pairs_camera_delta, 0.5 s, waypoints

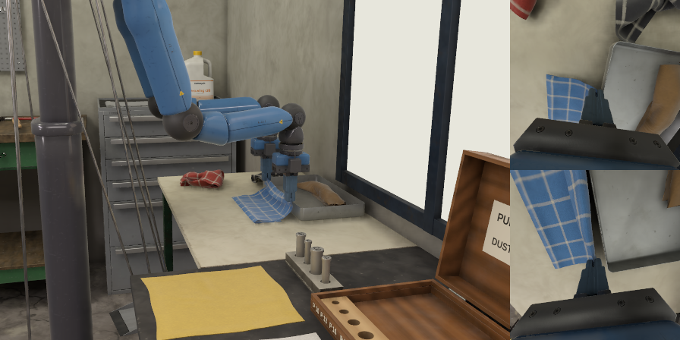R 97 74 1556, -1 98 22, 97 -4 25, 2. L 36 21 1785, -2 97 23, 97 -4 25, 2. Base. Camera 1289, 1 -97 -23

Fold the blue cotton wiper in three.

R: position x=-22 y=-19 z=-11 rotation rx=+0.2 ry=+0.2 rz=-0.6 grip=-2 | L: position x=-23 y=-19 z=-11 rotation rx=-0.1 ry=+0.1 rz=-0.5 grip=-2 | base forward=+0 left=+0 turn_left=+0.0
